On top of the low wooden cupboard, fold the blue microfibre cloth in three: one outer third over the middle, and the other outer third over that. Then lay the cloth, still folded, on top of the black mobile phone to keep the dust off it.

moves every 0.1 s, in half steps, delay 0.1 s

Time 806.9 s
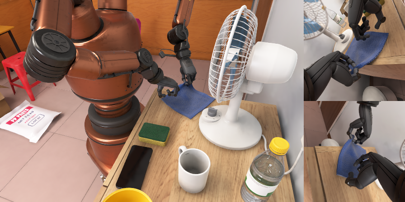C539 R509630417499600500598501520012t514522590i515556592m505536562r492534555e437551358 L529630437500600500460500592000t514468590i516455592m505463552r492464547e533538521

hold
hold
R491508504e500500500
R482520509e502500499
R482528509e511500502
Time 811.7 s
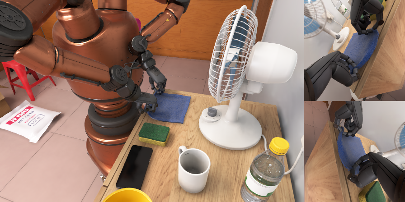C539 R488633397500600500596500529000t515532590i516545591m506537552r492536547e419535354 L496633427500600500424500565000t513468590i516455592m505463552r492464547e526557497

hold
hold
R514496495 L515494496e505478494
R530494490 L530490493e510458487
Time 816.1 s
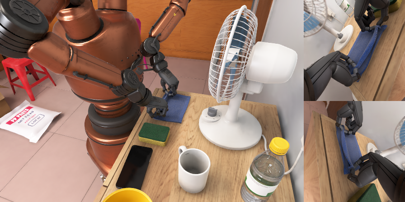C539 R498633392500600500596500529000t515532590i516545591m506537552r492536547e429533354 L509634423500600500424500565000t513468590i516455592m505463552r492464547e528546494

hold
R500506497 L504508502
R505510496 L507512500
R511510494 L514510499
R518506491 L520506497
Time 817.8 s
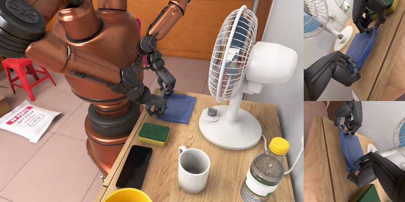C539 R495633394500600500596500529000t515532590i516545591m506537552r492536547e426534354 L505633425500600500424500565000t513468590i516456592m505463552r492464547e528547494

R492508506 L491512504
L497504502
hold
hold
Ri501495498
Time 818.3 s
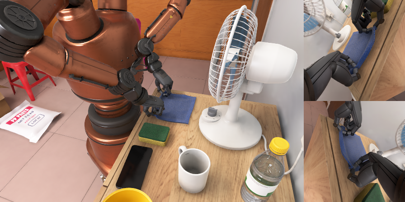C539 R494634394500600500596500529000t515532590i516545591m506537552r492536547e425535354 L503635425500600500424500565000t513468590i516456592m505463553r492464547e527548493

Rt500502499i500499499m500500502r500500502 Lt503489493i502510492m500500502r500501501
Rt499495500i499506500m500500505r500498505 Lt502501498i500498498m500500505r500502505
Rt499491501i498511501m500498507r500497506 Lt501509501i498489500m500500507
Rt499490501i498511501m500499508r500498506 Lt501511502i498487500r500501505
Rt500494501i499506501m500500505r500500505 Lt500510502i498489501r500500504
Lt500504500i499496500m500501503r500500503
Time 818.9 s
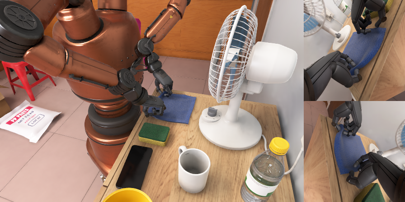C539 R494634394500600500596500529010t514523591i514556592m506536561r492533554e425535354 L503635425500600500424500565010t514476591i514445591m505463559r492466553e527548493

Lm500501503
R498498501500502500500 Lt500499499i500501500
R494494502500508500500 L496494501
R488488504500514500500 L490488503500502500500
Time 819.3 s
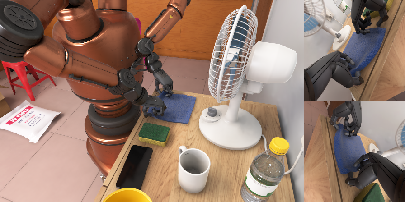C539 R494634394500600500596500528012t514522591i514557592m506537562r492534556e424535354 L503635425500600500424500565012t514478591i514443591m505464562r492466555e527548493

R478478514500518500500 L482478509500504500500
R469474523500520500500 L475474513500506500500
R474482519500518500500 L477480512
R482492513500514500500e466524508 L486490508500502500500
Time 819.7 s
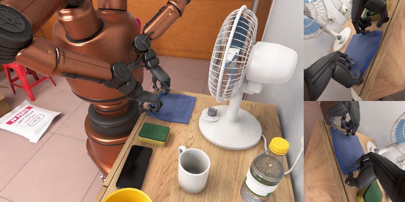C539 R490630397500600500599500516012t514522591i514557592m506537562r492534556e418536355 L500631427500600500426500567012t514478590i514443592m505464562r492466555e528546493

R492496506500508500500e479516505 L495498504500502500500
Re492508503 L498500501
hold
hold
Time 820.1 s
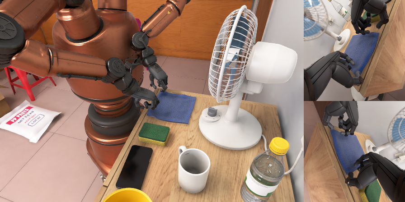C539 R488629398500600500600500509012t514522591i514557592m506537562r492534556e413539356 L498630428500600500427500568012t514478590i514443592m505464562r492466555e528546494

R504512505 L504512502
R504526509500502500500 L505526504
R503532508 L504532502500502500500
R501530502 L500530500
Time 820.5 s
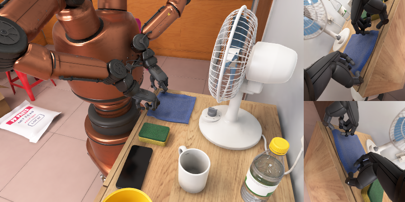C539 R488632400500600500600500509012t514522591i514557592m506537562r492534556e413543356 L499632428500600500427500568012t514478590i514443592m505464562r492466555e528547494

R500522500 L500522500
R500516500 L500514500
hold
R497506500500502500500i500501501 L498506501
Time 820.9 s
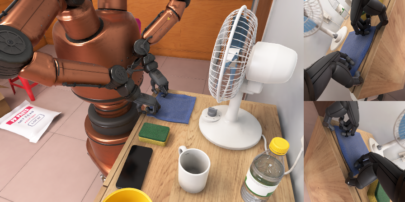C539 R489637400500600500600500509012t514522591i514556591m506537562r492534556e413547357 L499637428500600500427500569012t514478590i514444590m505464562r492466555e527550494

hold
Li500499502
Rt500505500i500497502 Lt500496500i500503502
Ri500497501
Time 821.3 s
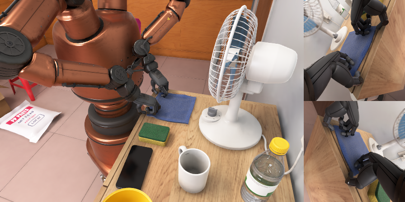C539 R489637400501600500600499508012t514522591i515556590m506537562r492534556e413548357 L499637428500600499427501569012t514478590i515444590m505464562r492466555e527550494

Ri500496501 Lt500496500i500503501
Ri500496501 Li499498501
Lt500498500
Rt500502499i500499501 Lt500498500
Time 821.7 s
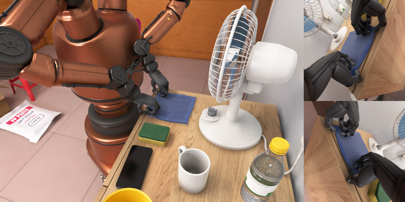C539 R489637400501600500600499508005t515527591i515552590m506537562r492534556e413548357 L499637428500600499427501569006t514474590i515446590m505464562r492466555e527550494

Rt500499499 Lt500502499i500500501
Rt500501498i500498500m500500499r500500498 Lt500500498i500503500m500500498r500500499
Rt501504498i501495499m500500497 Lt501497498i501505499m500500497r500500497
Rt501505498i501494499r500500497
R497502500t501505498m500500497 L498502501t501496499i501504500m500500497
R499494498i500496500m500500497r500500498 L501494502m500500497r500500498
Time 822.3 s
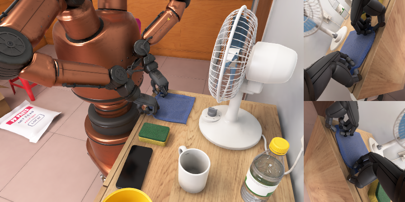C539 R489637400500600500600500508000t515531588i516547589m506537559r492534553e413548357 L499637428500600500427500569002t515471588i516449588m505464560r492466553e527551494

R502486499t500503500r500500498 L501484502t500498500i500503501r500500498
R504480499t500503500i501497499m500500497r500500498 L503476500t500497500i500503500m500500497r500500498
R504478499t500504500i501496499r500500498 L503476498i500503500r500500498
R503486500t500504499m500500498r500500498 L503486498t500496499i500503499m500500497r500500498
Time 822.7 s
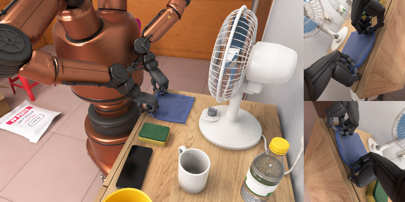C539 R489634400500600500600500508000t515532589i516545590m506537556r492534551e413546357 L499635428500600500427500569000t515469589i516452589m505464557r492466551e528548494

R502494499m500500498r500500498 Lt500496499i500504499r500500498
Rt500505498i500495498m500501498r500501498 Lm500499498r500499498
hold
R500498500r500501499 L503498500t501495498i501504498m500499499
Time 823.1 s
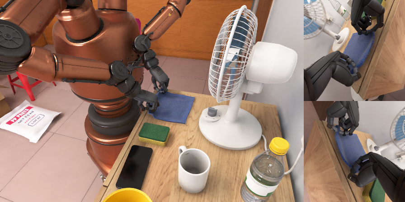C539 R489632399500600500600500508000t515533589i516545591m506537553r492535548e414544356 L500633428500600500427500569000t515468589i516453590m506463553r492465548e528547494

R510492497i501495497r500501499 L510492497r499499499
R521488492 L521486495t500495498i501505498
R527488490 L528486491
R529490489 L533488491
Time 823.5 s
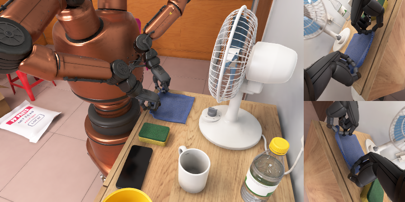C539 R492631398500600500600500508000t515533589i516545591m506538553r492536547e418541355 L503631427500600500427500569000t515467589i516453590m505462553r491464547e529544495

R529496489 L530496490
R527502490 L530504490
R524510492 L527510493
R520514493 L521514495
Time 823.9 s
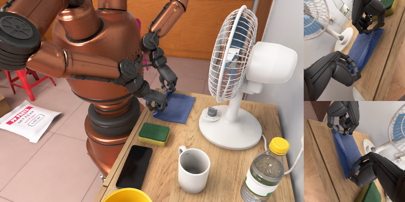C539 R498630396500600500600500508000t515533589i516545591m506538553r492536547e422540355 L509630425500600500427500569000t515468590i516453591m505462553r491464547e530543496

R514514495 L514514495
R508510497 L510512497
R503506500 L504508499
hold
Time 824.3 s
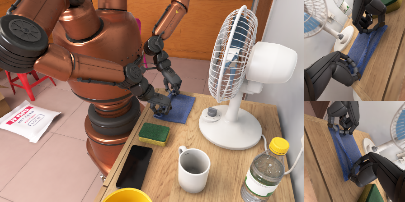C539 R501633395500600500600500508000t515533589i516545591m506538553r492536547e425543355 L513634424500600500427500569000t515468590i516453591m505462553r491464547e529544496

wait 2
Rt501504498i501496498 Lt500496498i500504498m500500501r500500501
Rt500498500i500502500m500499503r500499503 Lt500502500i500498500m500501504r501501504
Rt500491501i499509500m500500506r500498506 Lt499508502i499493501m500501507r501502506
Rt499489502i498512500m500499509r500498506 Lt500510501i499491501m500499506r500501505
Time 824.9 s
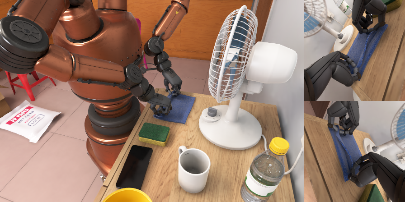C539 R501634395500600500600500508000t515531590i516548591m506537556r492534550e425543355 L512634424500600500427500569000t515470590i515450591m506463556r492465550e529544496

Rt499490502r500499505 Lt500509501i499492501m500500505r500501505
Rt499495500 Lt500505500i499496500m500500504
Lt500502500
Rt500500499
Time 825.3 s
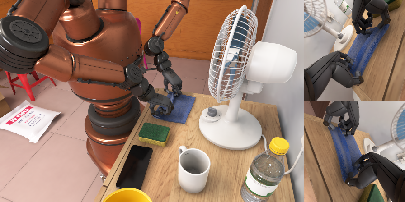C539 R501634395500600500600500508013t514522590i514557591m506536562r492533555e425543355 L512634424500600500427500569012t515478591i514443591m506463562r492466555e529544496

R503494498 L504494499
R512486496 L512486496
R522480493 L521480492
R534478489 L535478487
R548482487 L547480480
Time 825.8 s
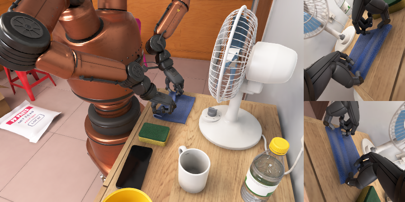C539 R504631394500600500600500508012t514522590i514557591m506536562r492533555e428540355 L515631423500600500427500569013t515478591i514443591m506463563r492466555e530542497

R561488485 L560488473
R562500484 L561502472
R556516486e547514510 L557514476
R539528489e524534509 L542524483
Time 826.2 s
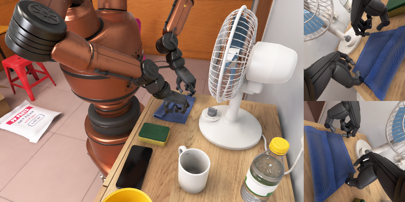C539 R516629391500600500600500508012t514522590i514557591m506536562r492533555e439536355 L527629417500600500427500569013t515478591i514443591m506463563r492466555e530538495

R521532495e508538507 L523532491
R508530497e502534506 L508530497
R502522499 L500522500
R500510500 L501512502
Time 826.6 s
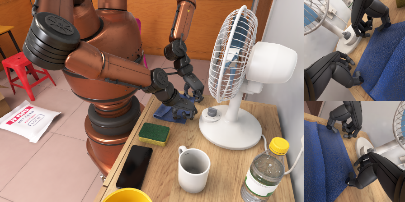C539 R522636389500600500600500508012t514522590i514557591m506536562r492533555e443543357 L533636415500600500427500569013t515478591i514443591m506463563r492466555e529542493

R498504501
Rt500500501
Lt499500500
hold
Rt501504501i501496500 Lt500495500i501505500
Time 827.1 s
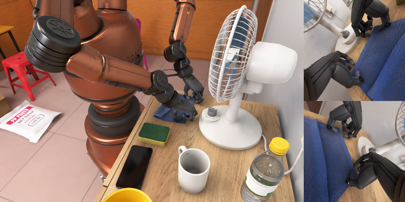C539 R522637389500600500600500508012t514522590i514557591m506536562r492533555e443544357 L533637415500600500427500569012t514478590i514443591m506463563r492466555e529543493

hold
Ri500496501 Li500505500
Ri500496501 Li500505500
Ri500495500 Li500505500
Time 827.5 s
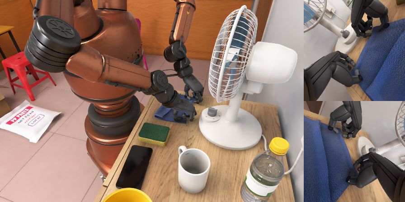C539 R522637389500600500600500508007t515526590i515553592m506536562r492533555e443544357 L533637415500600500427500569005t515474590i515448592m506463563r492466555e529544493

Rt500497501i501494500 L500502500t500504501i501505500
Ri501494500 Li501505500
Ri501495500 Li501505500
Ri501494499 Li501505500
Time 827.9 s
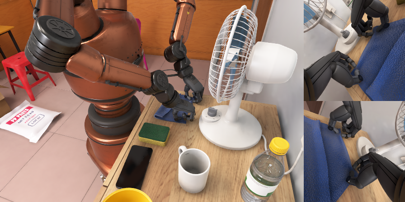C539 R522637389500600500600500508004t514525590i516547592m506536562r492533555e443544357 L533637415500600500427500569004t515475590i516454592m506463563r492466555e529544493

Ri501494499 Li501505499
Rt500498501i501495498 Li501505499
Rt500499501i500499499 Lt500499500i500502499
Rt500503500i500497498m500500499 Lt500496499i500503497m500500499r500500499
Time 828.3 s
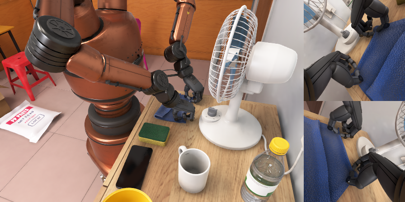C539 R522637389500600500600500508002t514525589i517542592m506536562r492533555e443544357 L533637415500600500427500569002t515476590i517459592m506463563r492466555e529544493

Rt500505499i500495497m500500497r500500498 Lt500493498i500505496m500500497r500500497
Rt501506499i501494496 Lt501493498i501506496
Rt501506499i502493496m500500497r500500497 Lm500500497
R497498500m500500497 L501496502t501494498i501507496m500500497r500500498
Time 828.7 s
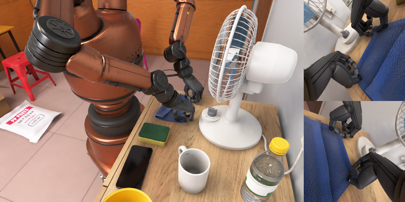C539 R522637389500600500600500508000t515527589i516542591m506536560r492534553e443544357 L533637415500600500427500569000t514473589i517459591m506463560r492466553e528544493

R497490500r500500498 L498488501r500500498
R496484501t501506498i502493495m500500497r500500498 L497482502m500500497r500500498
R494480502t501507498i502492495r500500498 L495478504t501493498r500500498
R494482502m500500497r500500498 L497482502m500500498r500500498
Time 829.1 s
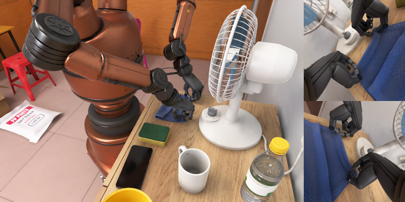C539 R521634389500600500600500508000t515527590i516541592m506536556r492534551e442543357 L533634415500600500427500569000t514473590i516460591m506463556r492466550e529542494

Rr500500498 L496490501i502507495m500500498r500499498
Rm500500498r500501498 Lm500500498
Rm500501499 Lm500500498r500499499
R500498500m500501499 Lm500499498r500499499
Rr500501499
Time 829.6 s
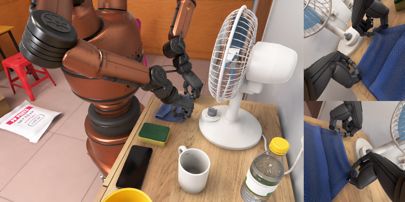C539 R521633389500600500600500508000t515527590i516541592m506537553r492534548e442541356 L532633415500600500427500569000t514473590i516459591m506463554r492465548e529540494

Lr500499499
R500498500
Rr499501499 L500500500
R500498500
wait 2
R491490504 L492490503
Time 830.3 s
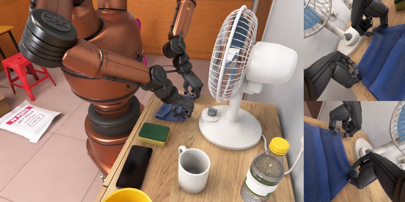C539 R521632389500600500600500508000t515527590i516541592m506537553r491536546e442540356 L532633415500600500427500569000t514473590i516460591m506462553r492464547e529540494

R482480509 L483482508
R473478510 L474480512
R468482514 L468482514
R464488515 L465488516
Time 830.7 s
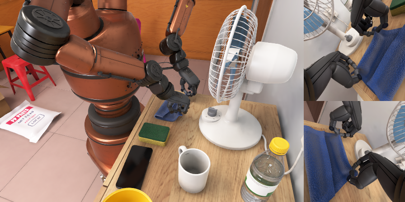C539 R517629391500600500600500508000t515527590i516541592m506537553r491536546e439538356 L528629417500600500427500569000t514473590i516459591m506462553r492464547e530538495

R460492517 L463494517
R460500517 L461500519
R462508516 L462508516
R466514515 L468514514
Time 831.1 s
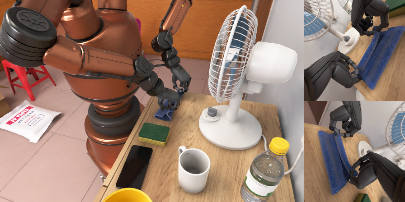C539 R508628395500600500600500508000t515527590i516541592m506537553r491536546e431539355 L520628421500600500427500569000t514473590i516459591m506462553r492464547e530538497

R474516512 L476514511
R482516509 L483514508
R488512507e484516502 L488512507
R494506502e488510501 L492506503
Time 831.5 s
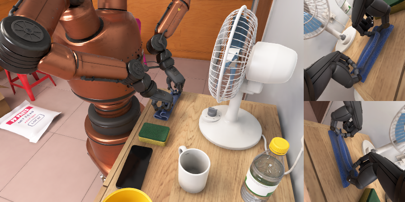C539 R503631397500600500600500508000t515527590i516541592m506537553r491536546e426543355 L515632423500600500427500569000t514473590i516459591m506462553r492464547e530542497

hold
R500500500
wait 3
R500500500
R500502500
hold
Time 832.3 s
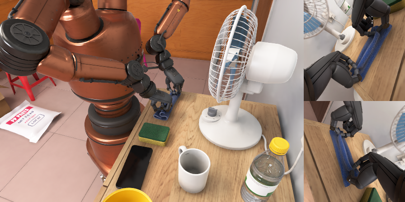C539 R503632397500600500600500508000t515527590i516541592m506537553r491536546e425544355 L514632423500600500427500569000t514473590i516459591m506462553r492464547e530542496

hold
hold
Rt500506498i501494495r501500501 Lt501494498i501505496m500500501
Rt500502499i500503498m499500503r501499504 Lt501498499i500497499m500502503r500501504
Rt500496501i498512500m499500505r500500506 Lt500504501i498487500m500501506r500500506
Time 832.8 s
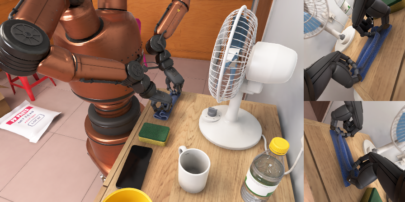C539 R503632397500600500600500508000t515528590i517541592m506537553r491536547e425544356 L514632423500600500427500569000t514472590i517459591m506462553r492464547e530542496

Rt500494502i498515500m500498507r500498507 Lt500506501i497485500m499501509r500502507
Rt500494501i498513500m500499507r500498506 Lt500506501i498487500m499501506r500501505
Ri499506500 Lt500503500i499494501m500500504r500501503
Rr500500501
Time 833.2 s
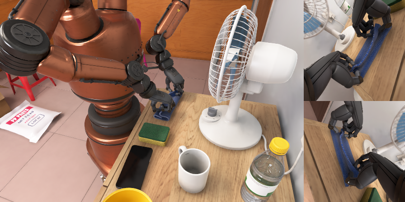C539 R503632397500600500600500508011t515522591i515557591m505536561r492534555e425544356 L514632423500600500427500569011t514478591i514444591m505464561r492466555e530542497

hold
R498496501 L497494502
R494488502 L491482504
R491480504500504500500 L486464508
R489472506500512500500 L482448513500502500500
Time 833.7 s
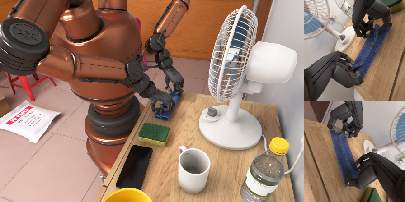C539 R502631397500600500600500508013t515522591i514557592m505536563r492534555e425544355 L514630423500600500427500569012t514478591i514443592m506464562r492466555e530541497

R496466511500522500500 L487440530500504500500
R507464520500528500500 L498440551500504500500
R519468526500530500500 L512446566500504500500
R529478529500530500500e546524505 L522454573500504500500
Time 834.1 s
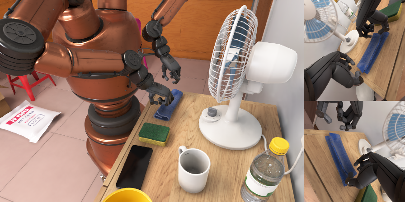C539 R502623401500600500600500491013t515522591i514557592m505536563r492534555e425546356 L512617432500600500429500571012t514478591i514443592m506464562r492466555e533529507

R531488532500530500500e562526509 L526462575500504500500
R529498536500530500500e572526514 L526466575501504502500
R522504533500526500500e575512514 L523472565501504502500
R516506528500520500500e571496512 L518478551
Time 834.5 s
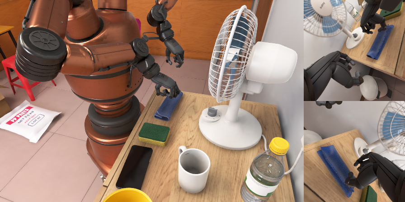C539 R508621407500600500596500471013t515522591i514557592m505536563r492534555e435550358 L517609446500600500431500572012t514478591i514443592m506464562r492466555e533520521

R510506517499514498500e552492509 L512486533502502499500
L505492514
R498500501
hold
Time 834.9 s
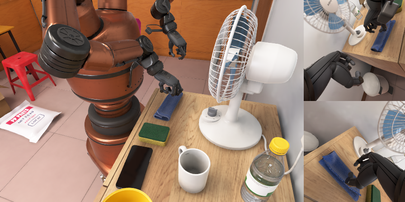C539 R510623411500600500592500460013t515522591i514557592m505536563r492534555e446549360 L519606454500600500432500574012t514478591i514443592m506464562r492466555e532514529

L500500500
Rt500500501i500500502
Rt500495507i499507509m500501510r500499504
Rt500483513i500519513m499510527r499502523
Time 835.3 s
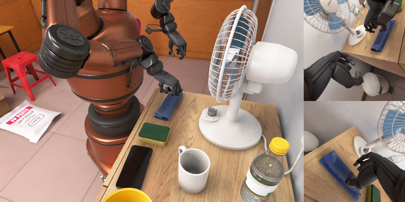C539 R510623411500600500592500461013t515522591i514558592m505536563r492534555e446549359 L519606454500600500432500573012t514478591i514443592m506464562r492466555e532514529

Rt499474512i502526510m498534539r498524543
Rt499474506i503521504m499550531r498548541
Rt498483500i502510500m499543515r499549523
Ri502505499m500521502r500530506
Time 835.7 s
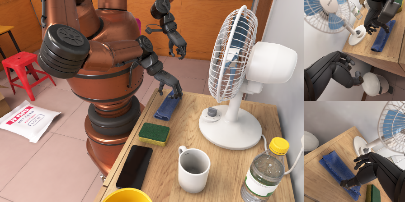C539 R510623411500600500592500461074t514494605i516586605m503574605r490565602e446549359 L519606454500600500432500573012t514478591i514443592m506464562r492466555e532514529

Rm500509499r500514498
Rr500509498
R499506498t500504501i501495501m500496500r500499499 Lt499510500i499489499
R496518495500502500500e503500500 Lt499515507i499479509
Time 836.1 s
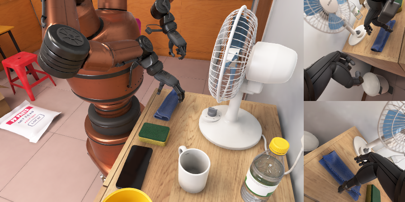C539 R510623411500600500592500461081t513490603i517588604m503589605r490587602e446549359 L519606454500600500432500573012t514478591i514443592m506464562r492466555e532514529

R495530494500504500500t500506501i500496500e511498502 Lt499517512i499479514
R495538494500506500500t500510502i499500500m500499500e519500506 Lt500517512
R498536497t500502500i500503499m500499500e523500508 Lt501513507
R499526498500504500500t500507501i500503499m500497500e522496506 Lt499507502i500498500
